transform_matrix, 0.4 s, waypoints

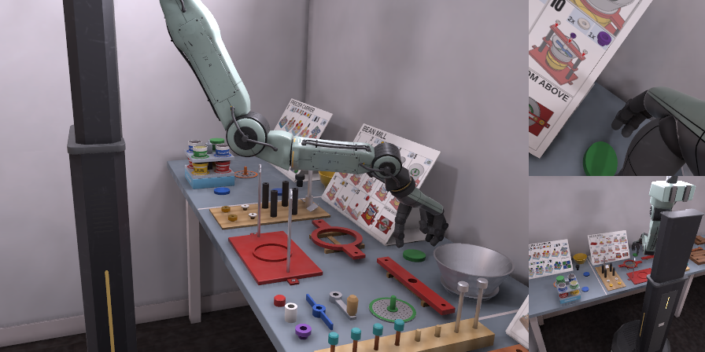R 668 -207 52, 0 0 -100, 100 -4 0, 74, tips 19 9 148, 31 103 150, 8 103 150, -13 48 80. Base. Camera -120 -1259 600, 31 91 -29, 95 -32 2
matrix: 0.042 0.999 -0.002 0.668 0.999 -0.042 -0.001 -0.207 -0.001 -0.002 -1.000 0.052; gripper: 0.074; thumb: 0.019 0.009 0.148; index: 0.031 0.103 0.150; middle: 0.008 0.103 0.150; ring: -0.013 0.048 0.080
base: 0.000 0.000 0.000

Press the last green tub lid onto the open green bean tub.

matrix: 0.043 0.999 0.001 0.668 0.999 -0.043 -0.002 -0.207 -0.002 0.001 -1.000 0.019; gripper: 0.065; thumb: 0.020 0.014 0.149; index: 0.031 0.099 0.150; middle: 0.008 0.099 0.150
